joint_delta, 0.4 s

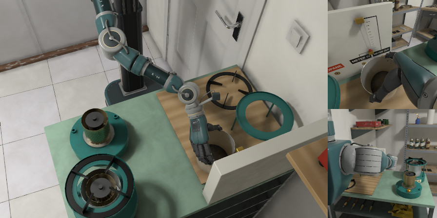R joints 69 9 -82 48 28 -43 116, 798 35 118, 39 53 -75, 78 -62 -3, 96, tips 17 -23 117, 22 116 118, 4 115 120, -13 112 119, -28 106 101. Torso joints 803. Base. Camera 1228 -383 1212, -50 23 -84, 38 92 3

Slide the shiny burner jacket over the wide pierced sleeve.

R515522514554500443514499t497521506i499481507m500487503r500493502l500500500 B500500500
